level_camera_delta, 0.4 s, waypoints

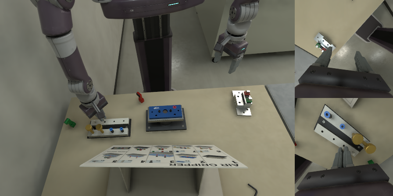R -272 651 379, 0 100 0, -68 0 -73, 6. L 265 529 527, 0 100 -1, -50 1 87, 72. Base. Camera 719, -8 81 58, 99 10 0

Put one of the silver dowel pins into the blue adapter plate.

R529454499501487500494 L500500500 B500500500
